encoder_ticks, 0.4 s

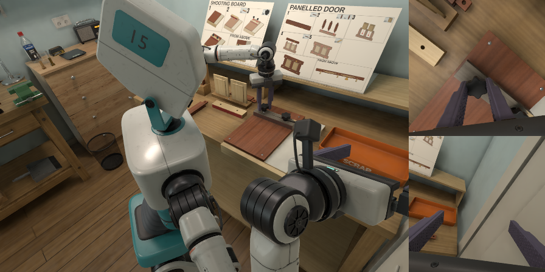R joints 7 80 67 125 -86 90 4, 374 -405 1238, 95 13 -29, 22 -92 33, 128. L joints 113 33 -103 78 -71 94 117, 530 205 943, 0 0 -100, 96 -27 0, 35. Torso joints 253. Base. Camera 31 -559 1562, 19 74 -65, 93 -35 -13
2130,2959,2809,3470,1065,3070,2091,128,3331,2428,871,2939,1237,3113,3384,35,253,0,0,2048

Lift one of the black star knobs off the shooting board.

2130,2959,2809,3470,1066,3071,2091,128,3343,2426,880,2935,1243,3131,3367,26,253,0,0,2048
